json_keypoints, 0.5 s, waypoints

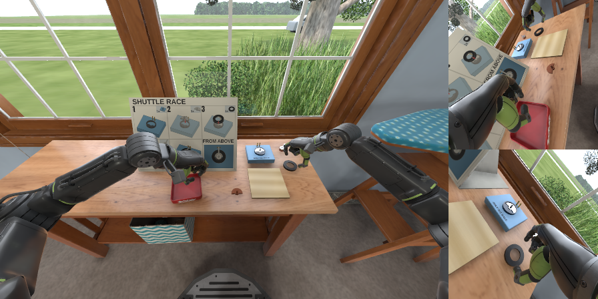R 543 -296 43, 0 0 -100, 91 42 0, 41, tips 15 8 117, 15 85 118, 6 43 74, -10 40 66, -22 39 60. L 421 95 81, 1 0 -100, -72 70 -1, 7, tips 18 -31 107, 18 -63 108, 6 -44 74, -10 -40 66, -21 -39 60. Base. Camera 105 -1 506, 74 0 -68, -1 -100 0
{"right": {"points": [542.1, -296.0, 162.9, 515.0, -309.0, 42.8, 570.3, -283.4, 43.0], "thumb": [14.9, 8.4, 116.6], "index": [15.4, 85.3, 117.9], "middle": [6.0, 43.3, 73.9], "ring": [-10.0, 40.4, 66.1], "little": [-21.5, 38.8, 59.8]}, "left": {"points": [420.4, 95.2, 201.4, 411.4, 104.0, 81.3, 430.6, 85.3, 81.5], "thumb": [17.5, -31.3, 106.7], "index": [18.3, -62.7, 108.0], "middle": [6.2, -43.6, 74.2], "ring": [-9.6, -40.3, 66.0], "little": [-21.1, -39.3, 59.8]}, "base": [0.0, 0.0, 0.000]}

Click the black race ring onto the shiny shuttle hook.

{"right": {"points": [541.3, -297.4, 128.4, 514.2, -310.4, 8.3, 569.5, -284.7, 8.5], "thumb": [14.8, 8.3, 116.6], "index": [15.5, 85.4, 118.0], "middle": [5.9, 43.5, 73.4], "ring": [-10.0, 40.5, 66.3], "little": [-21.5, 39.0, 59.8]}, "left": {"points": [420.3, 95.4, 201.4, 411.2, 104.2, 81.3, 430.6, 85.4, 81.5], "thumb": [17.5, -31.2, 106.7], "index": [18.3, -62.8, 108.1], "middle": [6.2, -43.6, 74.3], "ring": [-9.6, -40.4, 66.1], "little": [-20.9, -39.3, 59.9]}, "base": [-0.2, -0.2, 0.000]}
